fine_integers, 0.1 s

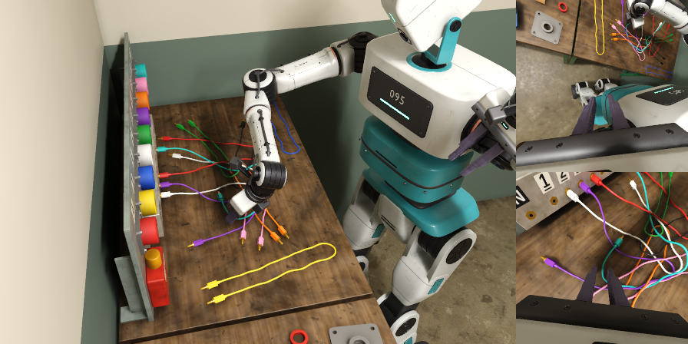R 513 -151 24, 15 -47 -87, -95 -31 0, 24. L 164 221 339, 3 -41 -91, 4 -91 41, 28. Base. Camera 896 660 953, -37 -66 -65, -87 49 0
51296,-15055,2415,22407,-16341,5969,2437,16419,22121,33946,27198,608,353,2838,0,0,0

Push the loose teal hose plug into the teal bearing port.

51331,-15302,3365,22365,-16385,5958,2837,16420,22122,33947,27198,609,353,2874,-4,0,1
